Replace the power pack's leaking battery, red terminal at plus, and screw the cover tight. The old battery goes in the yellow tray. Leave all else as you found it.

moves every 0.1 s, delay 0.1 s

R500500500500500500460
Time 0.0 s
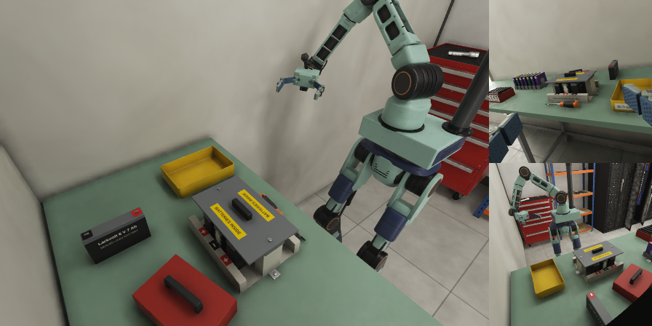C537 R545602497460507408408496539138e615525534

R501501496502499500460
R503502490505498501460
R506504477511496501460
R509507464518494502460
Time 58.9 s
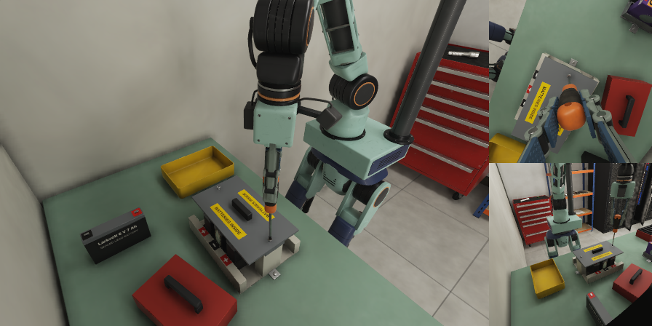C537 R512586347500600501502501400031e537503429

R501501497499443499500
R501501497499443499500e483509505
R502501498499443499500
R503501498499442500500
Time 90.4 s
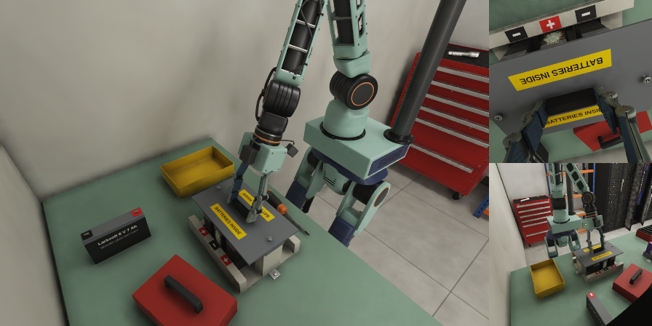C537 R497624370470593477561500421069e548495438

R500500500500500500490
R500498500
R500496500
R500493500
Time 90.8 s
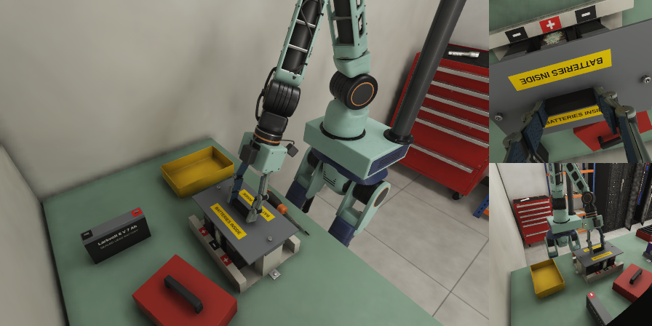C537 R497623370470593477561500421069e548495438

R500493500
R500494500
R500495500
hold
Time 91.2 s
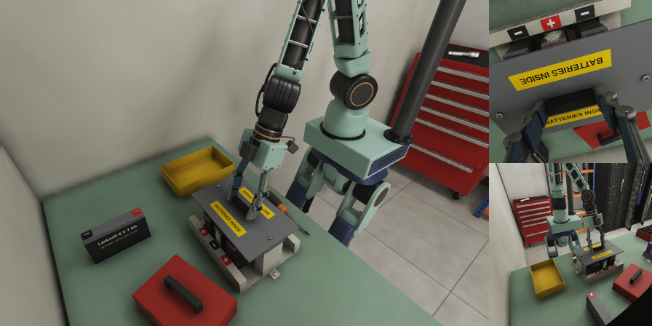C537 R497621370470593477561500421069e550495440

hold
hold
R503495498500499500500
R507490494
R513483488500499500500
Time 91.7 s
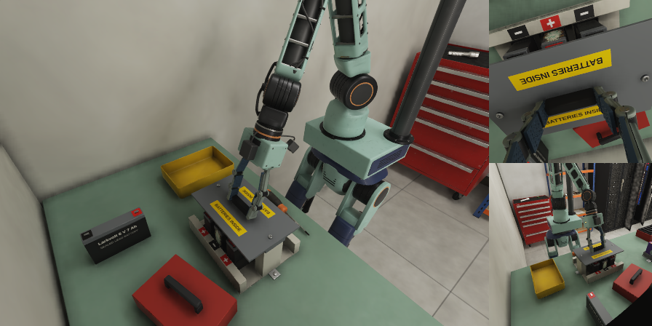C537 R497620369471593477562500421069e551494440

R520480482500498500500
R527482476500497500500
R533487470500496500500
R537494466500496500500
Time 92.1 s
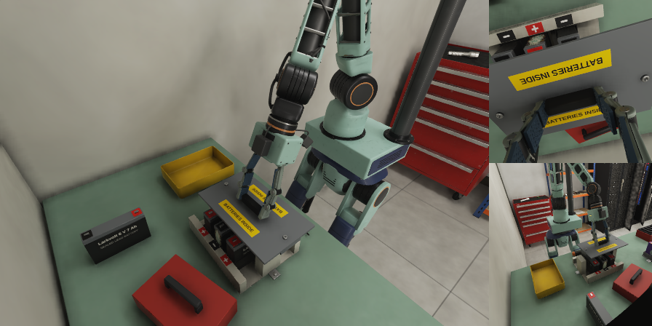C537 R507613361471593476564500423069e557493439

R538499465500497500500
R539501464499497500500
R540501465499496500500e494506481
R540500465499496500500e493507480
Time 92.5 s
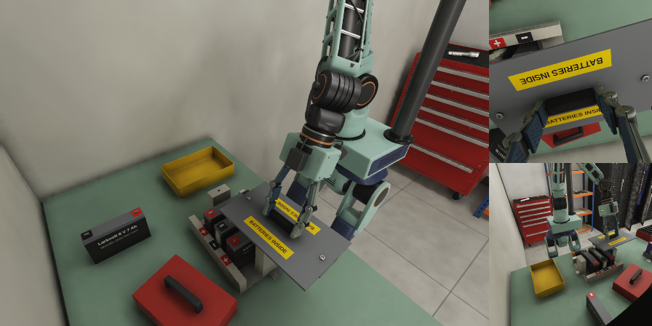C537 R524612346472593475568500426069e556494431

R539500465500496499500e495509477
R540500464500496499500e497510474
R540500464499496500500
R539501465499496500500
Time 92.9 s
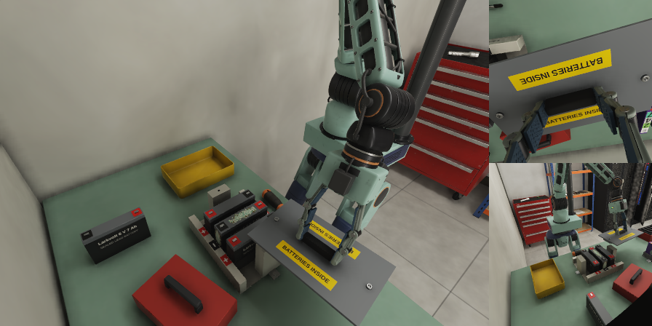C537 R541613330474593474572501430069e554498419

R537504467499496500500
R531512472499497500500
R522522480499497500500
R513534489499496499500
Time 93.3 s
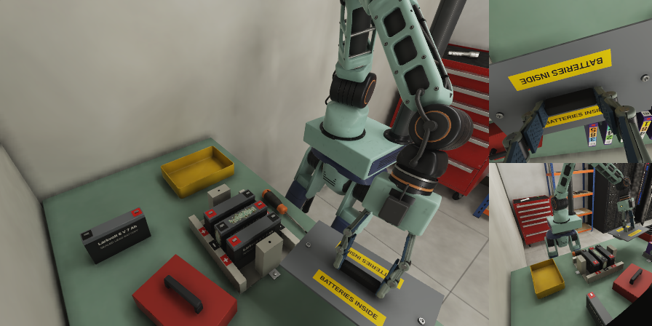C537 R556617317475593472575500434069e555505407

R506543496500496499500e494518476
R502547500500497500500e494519476
R500544501499497500500
R500535501
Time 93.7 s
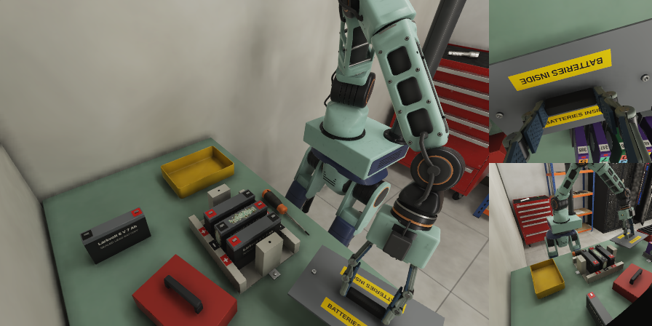C537 R559635315476593471578500437069e554512396

R500527502500499500500
R500519502
R500512501
R499507501
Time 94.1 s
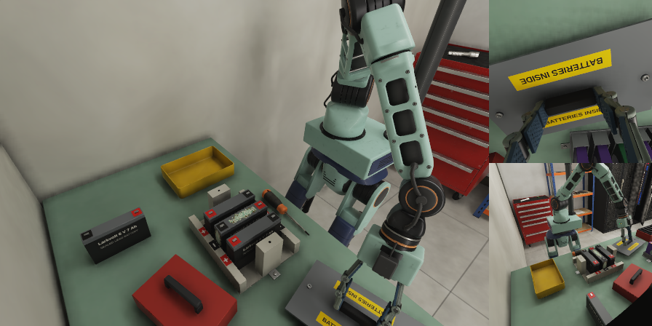C537 R559646315477593470579500439069e554517391

R500503500
hold
hold
R499501500500500501521
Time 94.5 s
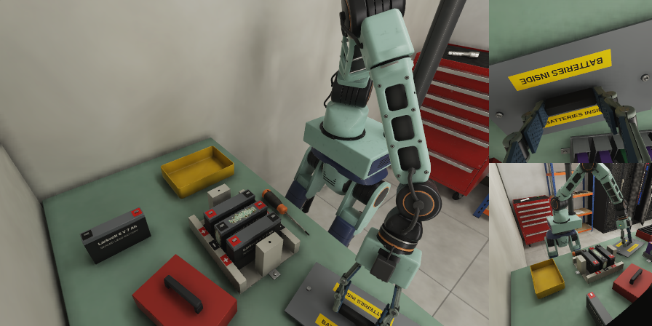C537 R559648315478593470579499439069e554517391

hold
R500501500
hold
hold
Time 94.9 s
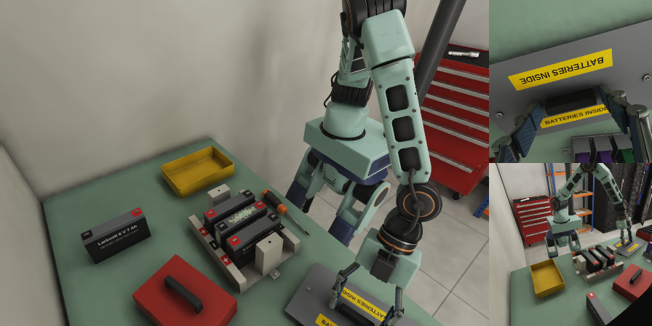C537 R559648315477592470579500439090e555517390

hold
R500498500
R500493500
R499484502500500500460
R497473504501500500460
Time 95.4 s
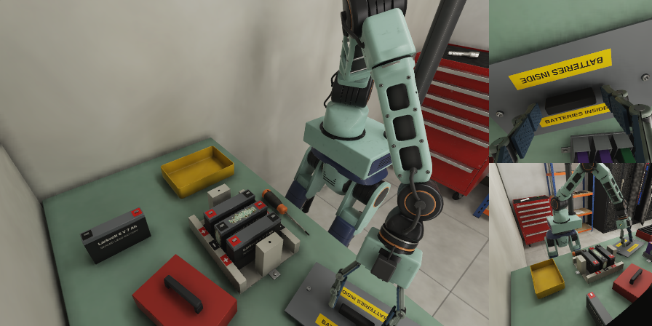C537 R559646315477592470579500439091e555515392

R493462507501502500460
R488453511500503499460
R483454518500504499500e496475539
R476460525500504500500e497477541
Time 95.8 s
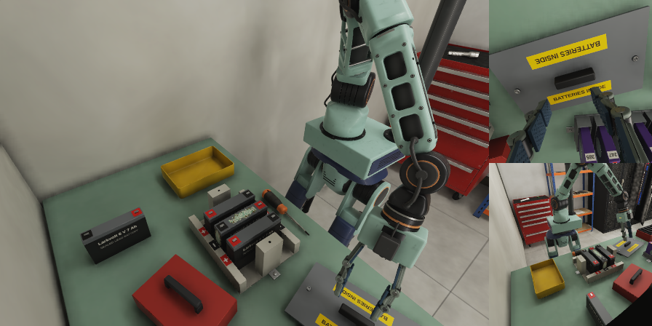C537 R555629319476593471577499436048e553505406

R470471532500505500500
R464482538501505500500
R460491542501505500500
R458496545501505500500
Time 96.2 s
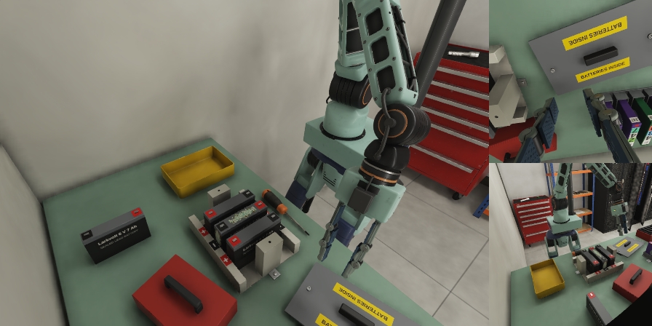C537 R541618334474593472573500431042e555497423

R457497546500505500500
R457497546500505500500
R459497544501505500500
R458497545501505500500
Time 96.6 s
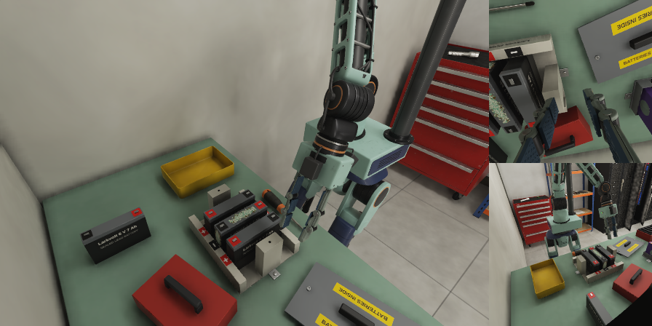C537 R522616353473593474568499426042e559493436

R461498542500505500500
R465498538500504500500
R473498529501503501500
R481499520501502501500
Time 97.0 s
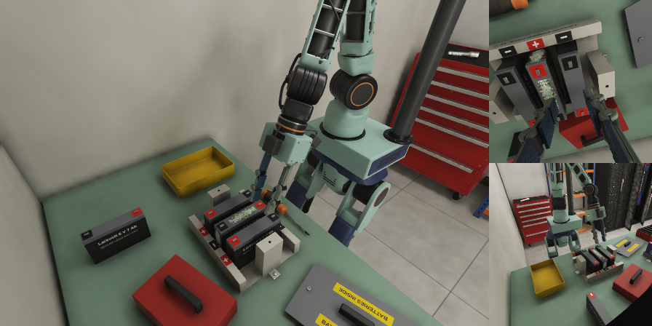C537 R506616370471593476563499422042e560491442

R490500510
R496500504
hold
hold
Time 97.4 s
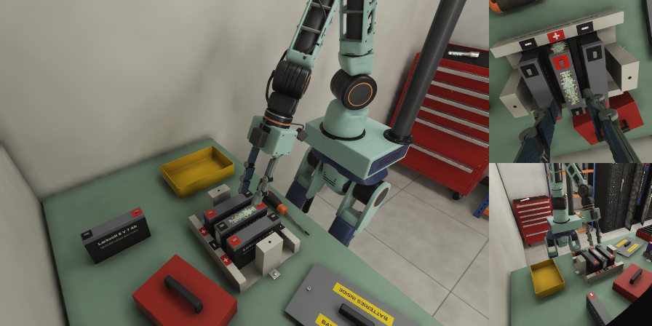C537 R502616374470593476562500421042e560491443

hold
hold
R499503500e493501501
R498507499
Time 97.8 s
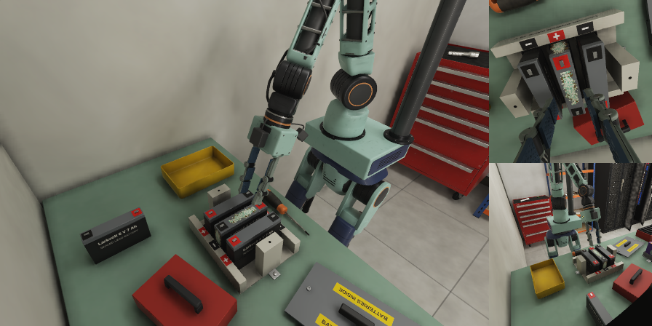C537 R502616374470593477562500421042e559491443

R496513497
R495518495
R494521494
R493521495
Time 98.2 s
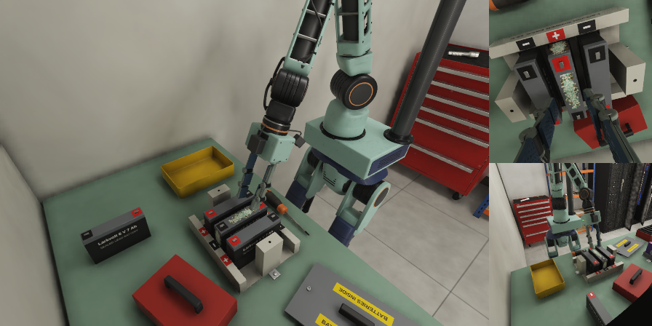C537 R500622373470593477562500421042e552494440

R494519495
R495516496500501500500
R496514497
R496511498
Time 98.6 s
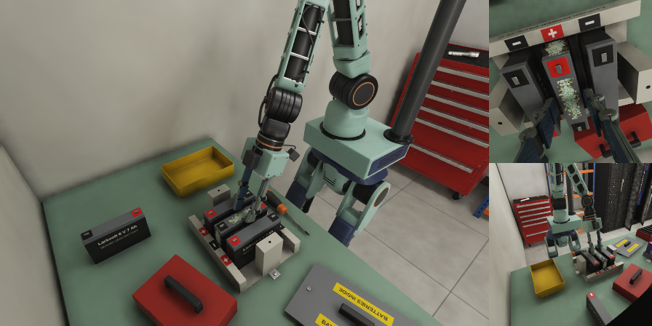C537 R498630371471593477561500421042e546497434

R497508498
R498505499
hold
hold
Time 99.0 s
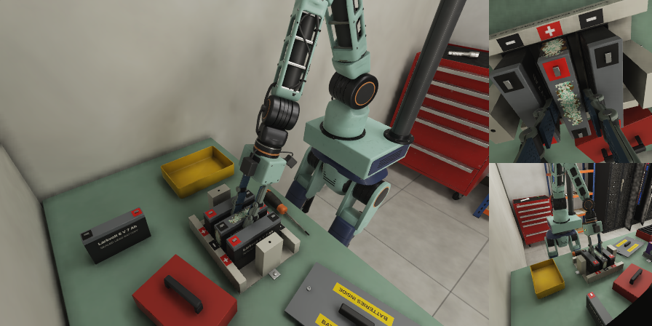C537 R497633370470593477561500421041e545498432

hold
R500501500500500500460
hold
hold
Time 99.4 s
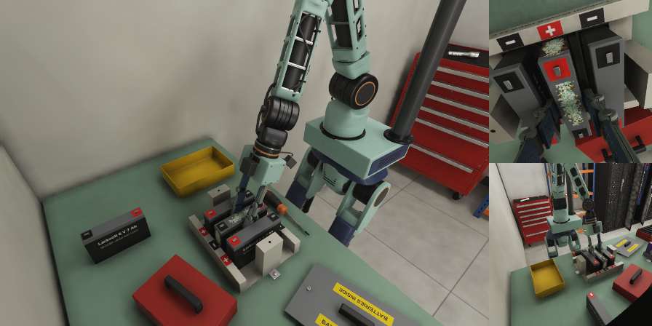C537 R497633370470593477561500421035e545498431

hold
hold
hold
R500498500
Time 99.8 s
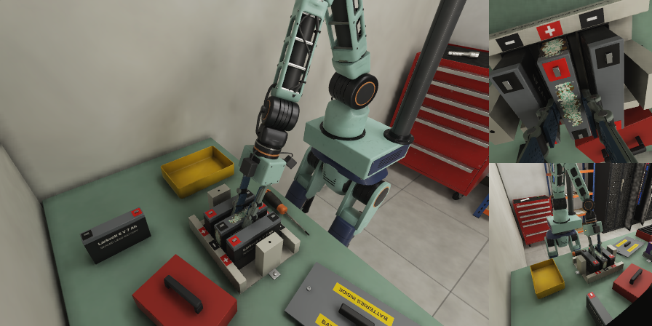C537 R497633370470593477561500421034e545498431

R500496500
R500488500
R500477499
R500464500
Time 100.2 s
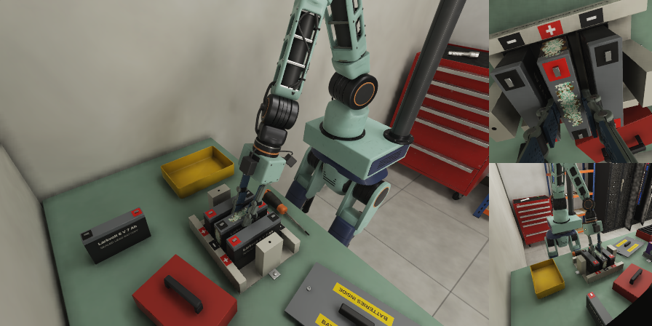C537 R497629370471593477561500421033e545497435

R500451500
R499445501
R498445503
R494454509499501501500
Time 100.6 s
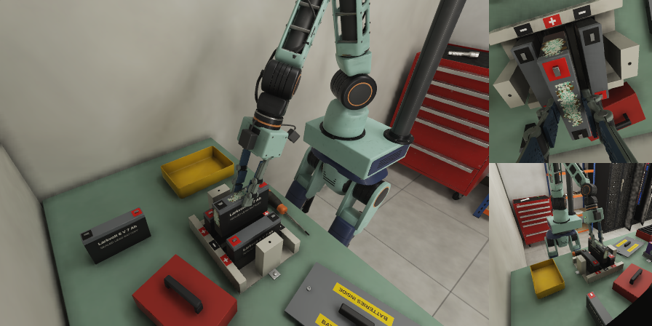C537 R497609371471593478561500421033e557492444

R489463518499502501500
R483477530500503501500
R477488539500504502500
R474495545500505501500
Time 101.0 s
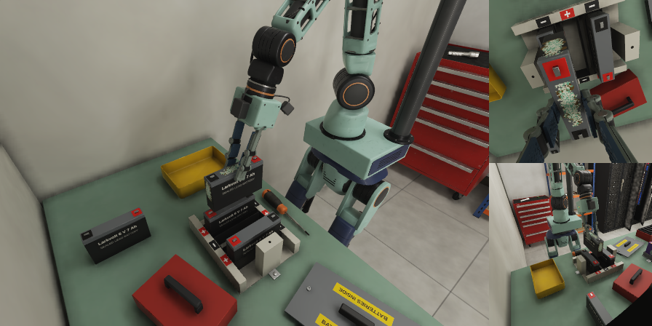C537 R490600382470593478558500419033e568490447

R473497548500505501500
R474498548500505500500
R474498549500506500500
R474497548500506501500
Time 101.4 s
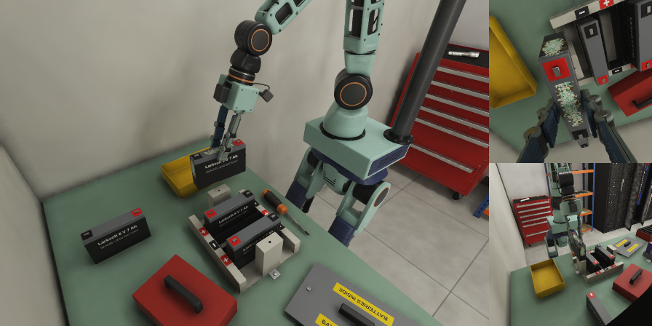C537 R478600403469593480552499414033e567490449

R475497547501505501500
R474498547501505501500
R474499547500505500500e484504516
R476504543500505501500
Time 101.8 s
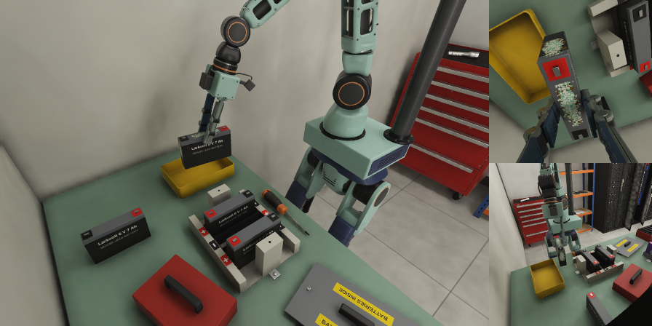C537 R466601423468593483545499411033e562491454

R479512539500505501500
R484521531500505501500
R487527524500505500500
R492525516
